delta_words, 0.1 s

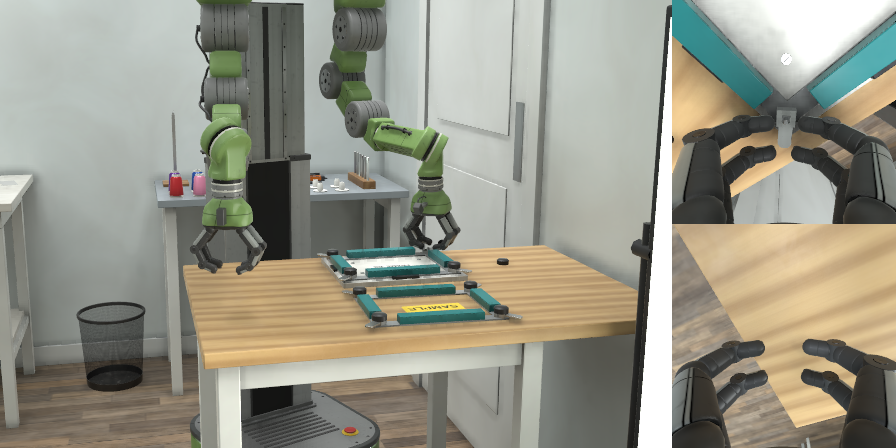R -207 435 1626, 0 100 0, 99 0 -15, 37, tips 18 -26 130, 18 26 131, -18 26 131, -18 -26 130. L 232 486 2036, 5 99 9, -87 0 50, 22, tips 19 21 130, 18 -17 130, -18 -16 131, -18 16 131. Base. Camera 509, 0 20 98, 100 0 0

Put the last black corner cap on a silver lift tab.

R right 0 open 1i500500500m500500500r500501500 L right 7 up 18 near 2 ccw 2 open 20t500508501i500489500m500487500r500513500 B500500500
